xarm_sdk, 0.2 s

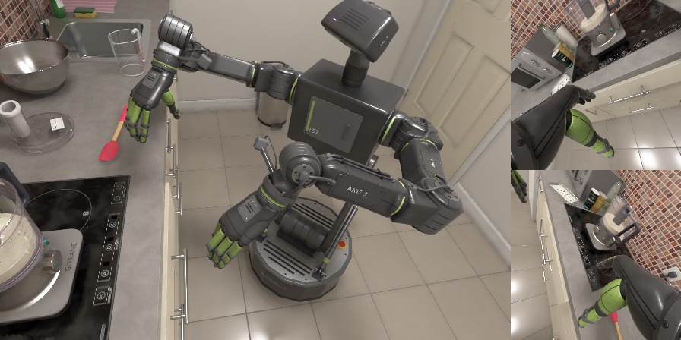R 480 -315 1087, 0 0 -100, 100 0 0, 96, tips 15 -12 123, 21 106 124, 4 106 125, -13 107 122, -28 104 102. L 584 14 1018, 0 1 -100, -89 45 0, 96, tips 15 12 123, 21 -106 124, 4 -106 125, -13 -107 122, -28 -104 102. Camera 856 201 1585, -59 -35 -73, -57 82 7
right.set_servo_cartesian([479.9, -314.6, 1087.0, -179.9, -0.1, 90.0])
right.set_gripper_position(850)
right.move_thumb(14.9, -12.0, 123.1)
right.move_index(21.1, 105.6, 124.2)
right.move_middle(3.9, 106.3, 125.3)
right.move_ring(-12.6, 106.7, 121.6)
right.move_little(-28.2, 104.3, 102.2)
left.set_servo_cartesian([584.2, 14.4, 1018.1, 179.8, 0.3, -116.7])
left.set_gripper_position(850)
left.move_thumb(15.1, 12.0, 123.1)
left.move_index(21.1, -105.7, 124.2)
left.move_middle(4.0, -106.2, 125.3)
left.move_ring(-12.5, -106.9, 121.5)
left.move_little(-28.1, -104.4, 102.2)

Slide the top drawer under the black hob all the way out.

right.set_servo_cartesian([480.0, -314.9, 1086.8, -179.9, -0.1, 90.0])
left.set_servo_cartesian([590.6, -13.4, 969.9, 179.7, 0.3, -124.7])
